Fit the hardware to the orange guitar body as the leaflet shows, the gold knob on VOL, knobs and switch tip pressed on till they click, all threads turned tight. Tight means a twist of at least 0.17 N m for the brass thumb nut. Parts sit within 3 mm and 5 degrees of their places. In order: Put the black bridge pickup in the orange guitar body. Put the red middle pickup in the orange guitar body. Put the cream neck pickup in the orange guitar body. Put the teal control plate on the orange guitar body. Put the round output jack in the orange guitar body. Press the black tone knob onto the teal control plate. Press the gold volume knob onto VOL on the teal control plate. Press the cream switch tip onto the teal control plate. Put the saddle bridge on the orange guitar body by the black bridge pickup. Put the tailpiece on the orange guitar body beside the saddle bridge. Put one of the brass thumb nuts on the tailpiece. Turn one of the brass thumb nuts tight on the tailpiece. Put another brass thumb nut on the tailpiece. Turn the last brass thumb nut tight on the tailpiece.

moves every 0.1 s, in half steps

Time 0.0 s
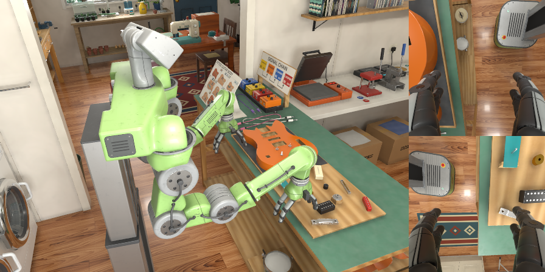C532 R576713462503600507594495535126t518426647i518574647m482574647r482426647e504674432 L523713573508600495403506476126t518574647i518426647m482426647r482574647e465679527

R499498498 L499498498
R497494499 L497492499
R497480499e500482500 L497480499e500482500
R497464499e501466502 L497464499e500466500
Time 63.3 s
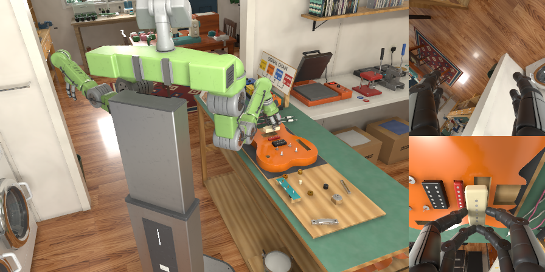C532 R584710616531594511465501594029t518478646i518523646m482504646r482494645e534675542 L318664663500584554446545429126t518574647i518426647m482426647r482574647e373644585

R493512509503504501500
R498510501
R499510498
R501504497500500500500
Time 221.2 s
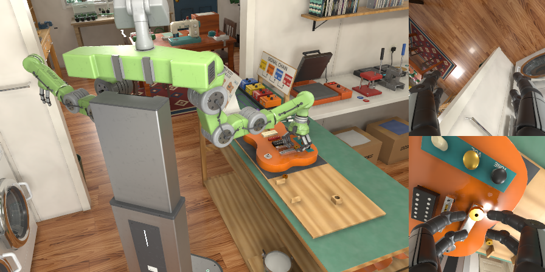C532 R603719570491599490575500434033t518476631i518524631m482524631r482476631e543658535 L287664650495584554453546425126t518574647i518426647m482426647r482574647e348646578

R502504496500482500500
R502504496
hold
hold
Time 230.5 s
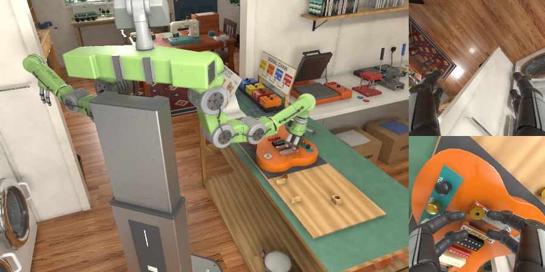C532 R602719576488599507446500416032t519476631i518524631m482524631r482476630e543668533 L287664650495584554453546425126t518574647i518426647m482426647r482574647e348646578

R500504493500476500500e501484502 Le500502500
R500504496500488500500
hold
hold
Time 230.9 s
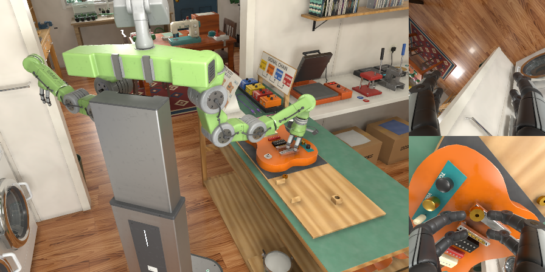C532 R601720575488599506454500411032t519476631i518524631m482524631r482476630e543666533 L287664650495584554453546425126t518574647i518426647m482426647r482574647e348646578

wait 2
Rt500505500i500495500m500495500r500504500
Rr500505500
Rt500504500i500495500m500495500
Rt500503500i500495500m500495500r500505500
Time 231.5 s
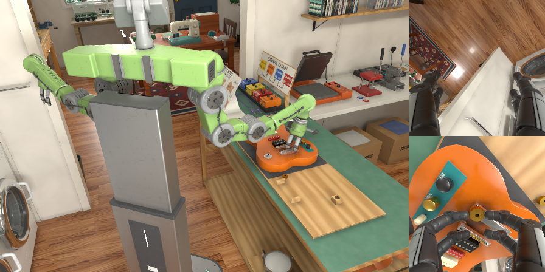C532 R601720575488599506453500412024t519480631i518520631m482520631r482480630e543666533 L287664650495584554453546425126t518574647i518426647m482426647r482574647e348646578

Ri500500499m500495500r500505501
Rt500503500m500495500
Rt500498500m500495500r500505500
Rm500495500r500506500
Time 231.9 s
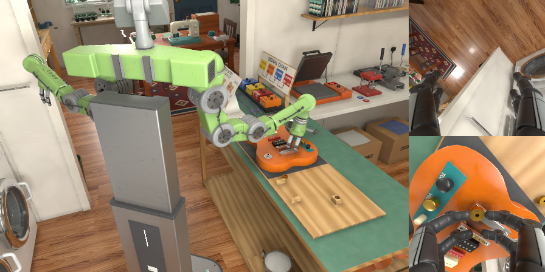C532 R602720575488599506453500412023t519482631i518520630m482513631r482486631e543666533 L287664650495584554453546425126t518574647i518426647m482426647r482574647e348646578

Rm500495500r500506500
Rm500495500r500505500
Rm500494500r500506500
Rt500504499i500497499m500497498r500503498
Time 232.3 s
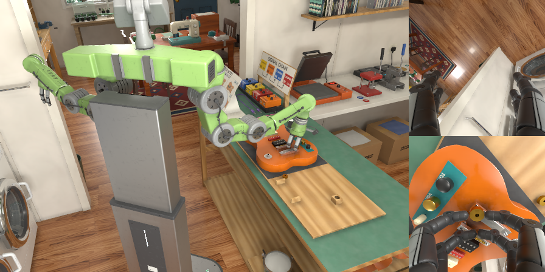C532 R601720575488599506453500412025t519479631i518520630m482507631r482492631e543666533 L287664650495584554453546425126t518574647i518426647m482426647r482574647e348646578

Rt500510496i500488495m500490493r500510493
Rt500515492i500481490m500483487r500517487
Rt500512494m500484489r500516489
Rt500513494i500481491m500483489r500517489
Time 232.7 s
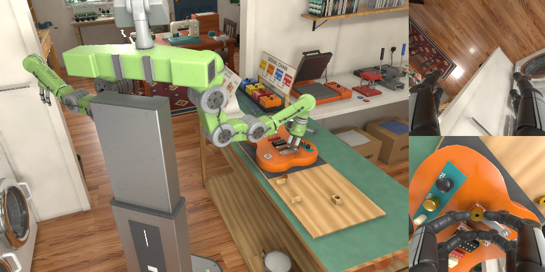C532 R601720575488599506453500412019t519484630i518519630m482506629r482494629e543666533 L287664650495584554453546425126t518574647i518426647m482426647r482574647e348646578

R502500499500504500500t499513493i500481490
R502502499500518500500
R503502501501536502500t500513492i500479488m500482487r500518487
R505502504501556502500t501514491i500478487m500481486r500519486
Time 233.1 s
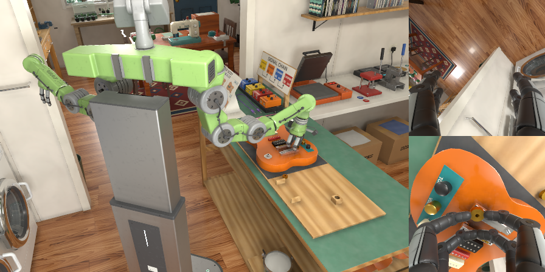C532 R602720576489599508442500419019t518484631i518519630m482506630r482494630e543667533 L287664650495584554453546425126t518574647i518426647m482426647r482574647e348646578

R508502505500578500500
R512502504500600500500
R515502502500612500500
R516502500500616500500
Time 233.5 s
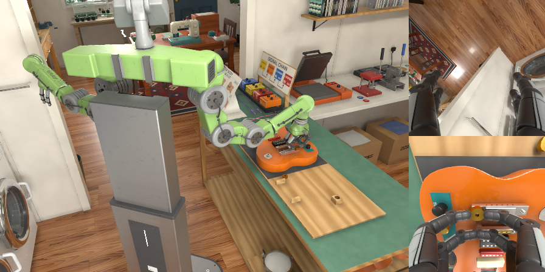C532 R605720577497599513403500476019t519484630i518519630m482505630r482494630e541672531 L286664650495584554453545425126t518574647i518426647m482426647r482574647e348646578

R517502497500616500500
R518502494500616500500
R515502491500618500500
R513502487500618500500
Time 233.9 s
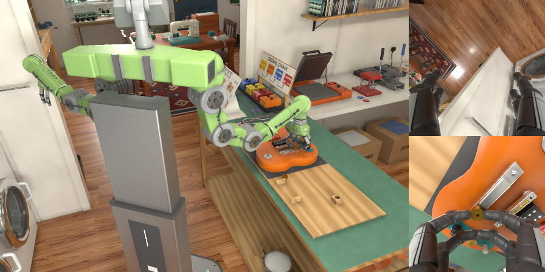C532 R608720576508599511420500559019t519484630i518519630m482505630r482494630e539676531 L286664650495584554453546425126t518574647i518426647m482426647r482574647e348646578

R511500487500616500500
R507500484500616500500
R504500484500616500500
R501500483500616500500
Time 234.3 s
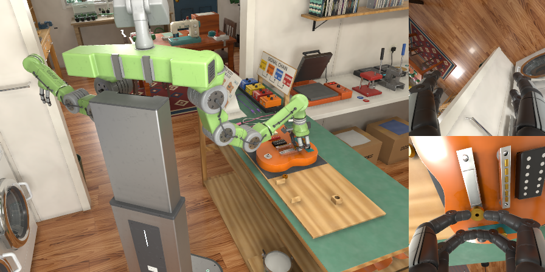C532 R610720573514599500494500600019t519484631i518519630m482505630r482494630e539678533 L287664650495584554453546425126t518574647i518426647m482426647r482574647e348646578

R500500484500612500500
R496500486499604498500
R496500489499596498500
R494500490500586500500
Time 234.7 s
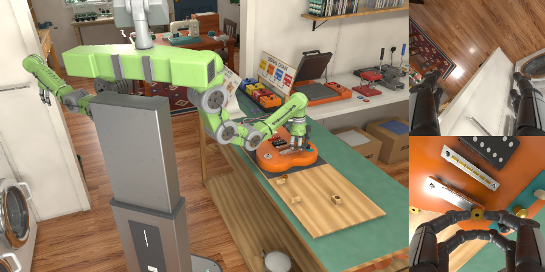C532 R609720570511599491560500580019t519484631i518518630m482505630r482494630e540677535 L286664650495584554453546425126t518574647i518426647m482426647r482574647e348646578

R495500491500578500500
R494500494500572500500
R494500494502566499500
R495500496500558500500
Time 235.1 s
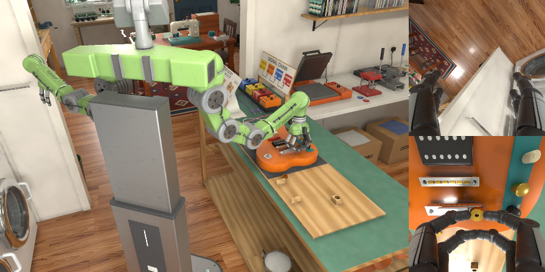C532 R607720569504599487596500529018t519483631i518518630m482505630r482494630e542677536 L286664650495584554453546425126t518574647i518426647m482426647r482574647e348646578

R497502495500548500500
R498502497500538500500
R500502496500526500500
R501502497500514500500
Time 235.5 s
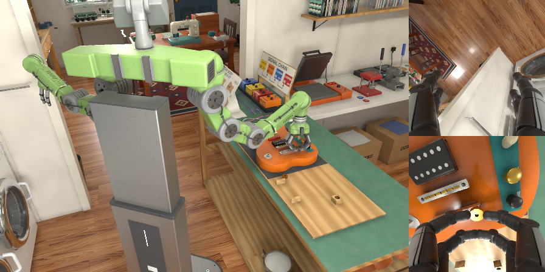C532 R605720568500599486600500501018t519483631i518518630m482505630r482494630e543676536 L286664650495584554453546425126t518574647i518426647m482426647r482574647e348646578

R502502496t499515491i501480488
hold
hold
R502500496500500500500
hold
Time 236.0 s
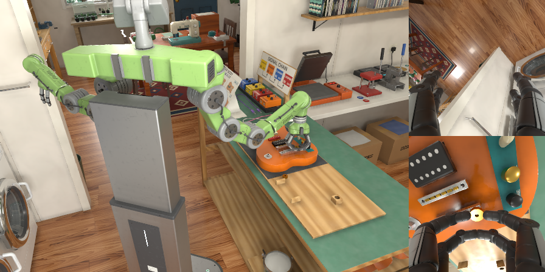C532 R605720569500599486600500499018t518483631i518518630m482505630r482494630e543676536 L286664650495584554453546425126t518574647i518426647m482426647r482574647e348646578

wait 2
Rt500511494i501485492m500486491r500514491
Rt500503499i500495499m500495498r500505498
Rt500499500i500501500m500501500r500499500
Rt500498500m500502500r500498500
Rt500498500i500503500m500503500r500497500
Rt500498500m500503500r500497500
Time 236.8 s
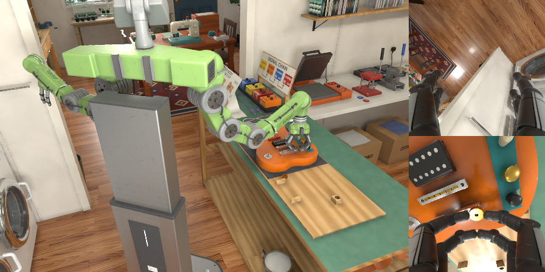C532 R605720568500599486600500499022t518481631i518519630m482508630r482492630e543676536 L287664650495584554453546425126t518574647i518426647m482426647r482574647e348646578

Rt500494500i500507500m500508500r500492500
Rt500490501i500509500m500515500r500485500
Rt500494500i500506500
Rt500500499i500502500
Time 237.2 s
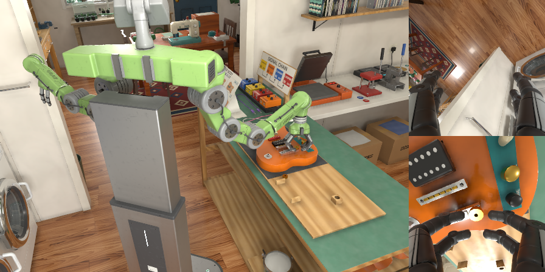C532 R606720568500599486600500499038t518473631i518527630m482520630r482479630e543676536 L287664650495584554453545425126t518574647i518426647m482426647r482574647e348646578

Ri500498500
Rt500503500i500497500
Rm500501500
hold
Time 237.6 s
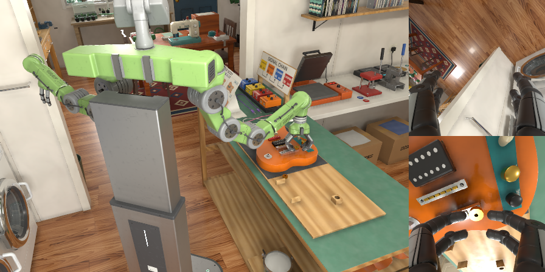C532 R606720568500599486600500499032t518476631i518524630m482524630r482476630e543676536 L287664650495584554453546425126t518574647i518426647m482426647r482574647e348646578

hold
R503496498500486500500
R505494497500470500500
R508494498501450502500
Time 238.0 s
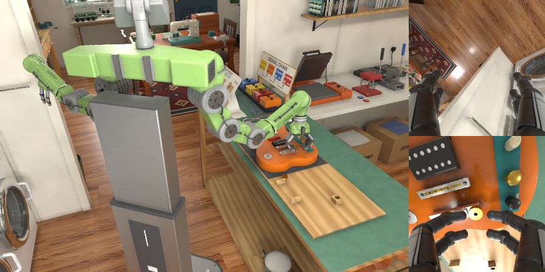C532 R606719568502599486599500515032t518476631i518524630m482524630r482476630e543676536 L287664650495584554453545425126t518574647i518426647m482426647r482574647e348646578

R509496499501432502500
R512496500500422500500
R511498503500422500500
R509502504500424500500
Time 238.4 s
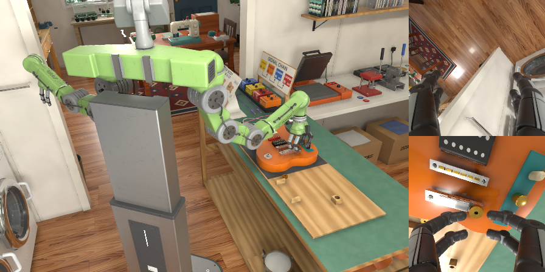C532 R608718569508599489580500561032t518476631i518524630m482524630r482476630e541677535 L287664650495584554453546425126t518574647i518426647m482426647r482574647e348646578

R509502507500426500500
R506504506500438500500
R504506502500454500500
R503504501502472499500
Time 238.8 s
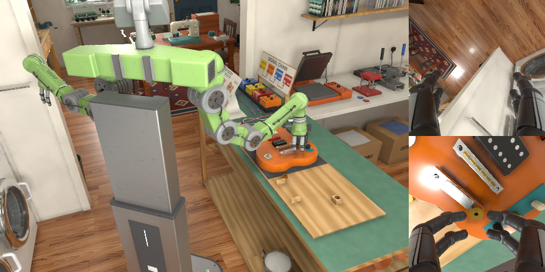C532 R610719571513599494541500591032t518476631i518524630m482524630r482476630e540678534 L287664650495584554453546425126t518574647i518426647m482426647r482574647e348646578

R502504499502486499500
R501504497500494500500
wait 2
Rt500502500i500498500m500497500r500503500
Rt500504500i500496500m500495500r500505500
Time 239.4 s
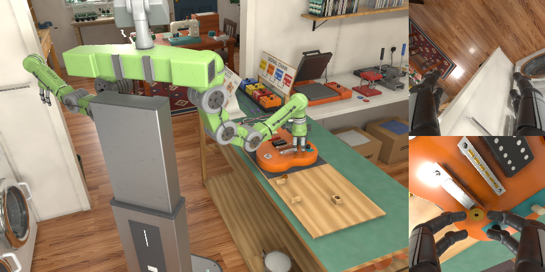C532 R610720571513599495537500593032t518476631i518524630m482524630r482476630e539678534 L287664650495584554453546425126t518574647i518426647m482426647r482574647e348646578

Ri500496500
Rt500503499i500496500m500495500r500505500
Rt500503499i500496500m500495500r500505500
Rt500503500i500496500m500495500r500505500
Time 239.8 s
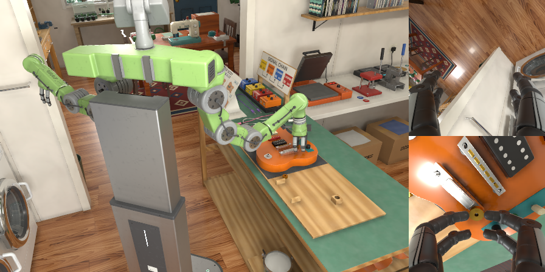C532 R610720571513599495537500593022t518481630i518519630m482517630r482483630e539678534 L287664650495584554453546425126t518574647i518426647m482426647r482574647e348646578

Rt500498500i500501500m500495500r500505500
Ri500501500m500495500r500505500
Rm500495500r500505500
Rm500495500r500505500
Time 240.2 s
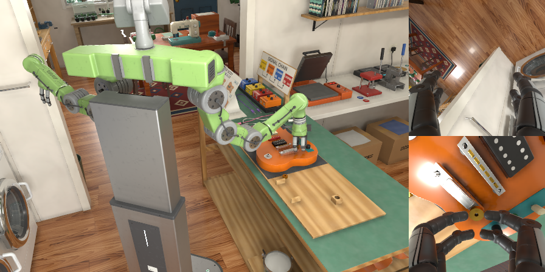C532 R610720571513599494537500593025t518479630i518520630m482511631r482489631e539678534 L287664650495584554453546425126t518574647i518426647m482426647r482574647e348646578

Rm500495500r500505500
Rm500495500r500505500
Rt500503500i500499500m500499500r500501500
Rt500509497i500490496m500492495r500508495
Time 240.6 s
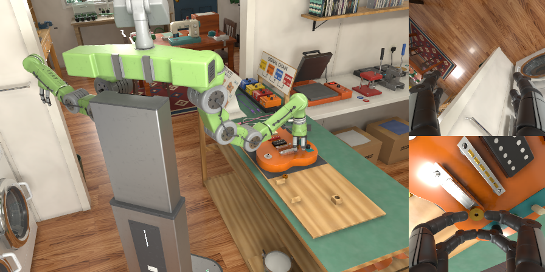C532 R610720571513599494537500593024t518480630i518520630m482507631r482493631e539678534 L287664650495584554453546425126t518574647i518426647m482426647r482574647e348646578

Rt500514494i500482491m500485489r500515489
Rt501515492i500479487m500481485r500519485
R501500497500502500500i500479488m500482486r500518486
R501500497500512500500t500515492i500478487m500481486r500519486
R497500495500528500500
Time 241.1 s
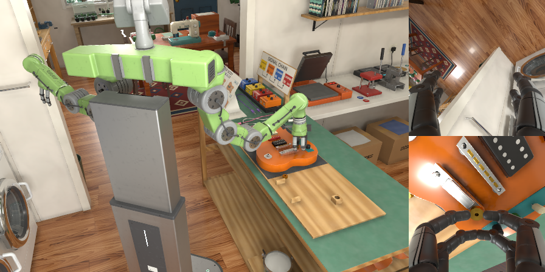C532 R610720571513599494541500591019t519483630i518518630m482506629r482494629e539678534 L287664650495584554453546425126t518574647i518426647m482426647r482574647e348646578

R495500491500552500500
R494500490500568500500
R495500491500560500500
R494502494500546500500
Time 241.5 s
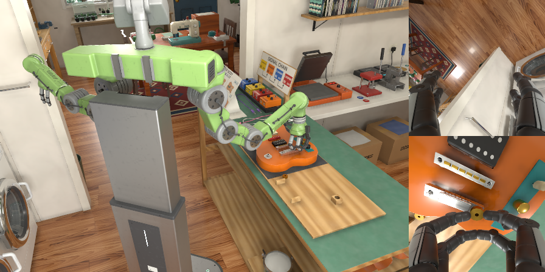C532 R608719570510599490571500571019t518483631i518518630m482506629r482494629e540677535 L286664650495584554453546425126t518574647i518426647m482426647r482574647e348646578

R495504491502550499500
R495504491502556499500
R498504492500538500500
R500504493498516501500
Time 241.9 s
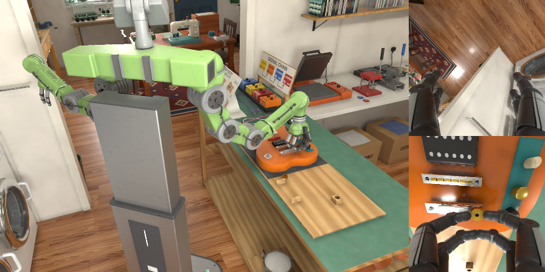C532 R607719569506599487592499540018t518484631i518518630m482506629r482494629e541677536 L286664650495584554453546425126t518574647i518426647m482426647r482574647e348646578

hold
hold
R501500497500500500500
hold
hold
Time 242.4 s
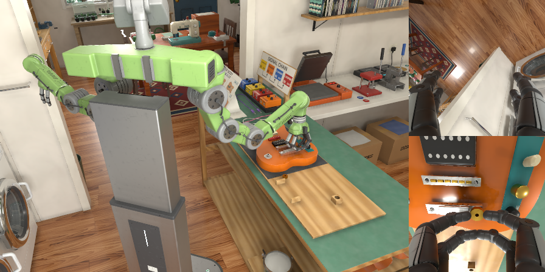C532 R607719569505599487592500539018t518484631i518518630m482506629r482494629e541677536 L287664650495584554453546425126t518574647i518426647m482426647r482574647e348646578

hold
R501500497500500500500
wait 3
Ri500479488m500482487r500518487
Rt500507496i500489495m500491494r500509494
Rt500499500i500499500m500501500r500499500
Ri500501500m500502500r500498500
Rt500498500i500502500m500504500r500496500
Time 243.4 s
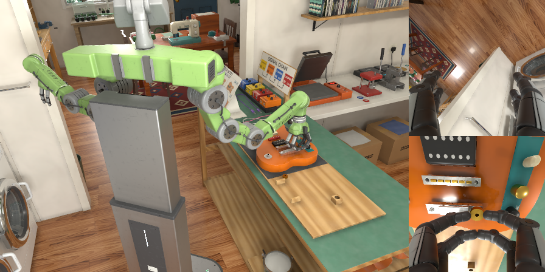C532 R607719569505599487592500539019t518483631i518518631m482507630r482493630e541677536 L287664650495584554453546425126t518574647i518426647m482426647r482574647e348646578

Rt500497500i500503500
Rt500496500i500504500m500504500r500496500
Rt500492501i500509500m500514501r500486501
Rt501494500m500514501r500486501
